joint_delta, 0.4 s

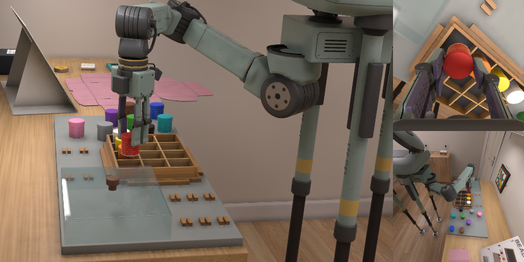R joints 52 109 -74 117 -66 95 -150, 621 77 121, 0 -1 -100, 63 -78 0, 40. Torso joints 577. Base. Camera 816 1448 576, -23 -92 -30, -97 22 6

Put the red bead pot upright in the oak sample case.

R496488485512484486501461 B500500500
